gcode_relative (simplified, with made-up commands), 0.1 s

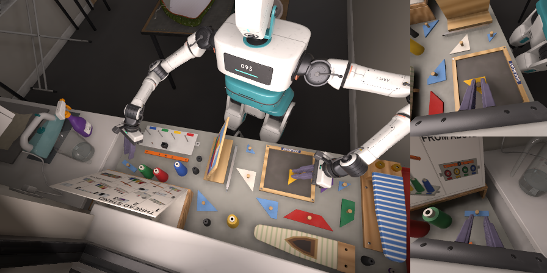R 632 -401 79, 56 -12 -82, -21 -98 0, 30. L 326 337 63, 11 -50 -86, -98 -22 0, 14. Base. Camera 707 268 1013, -32 -35 -88, -53 84 -14

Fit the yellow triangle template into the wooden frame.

T2 G91 G1 X-0.1 Y-0.1 Z-6.4 A0.0 B0.0 C0.2 S6.6
